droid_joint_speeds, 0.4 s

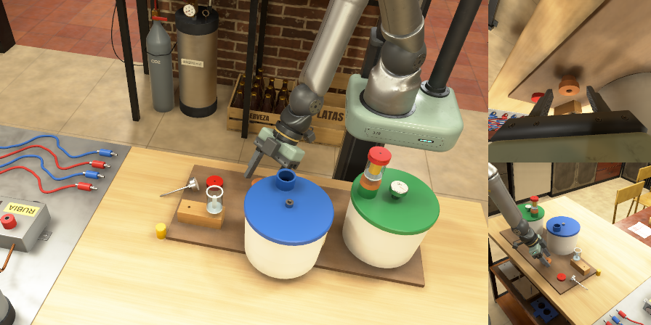R joints 44 27 6 128 16 -9 -17, 448 -319 49, 44 -34 -83, 62 79 0, 66. Torso joints 454. Base. Camera 1199 -260 803, -73 -10 -68, -18 98 6

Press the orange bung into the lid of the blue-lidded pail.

[0.00, 0.00, 0.00, 0.00, 0.00, 0.00, 0.00, 0.73, 0.000, 0.000, 0.000, 0.000]
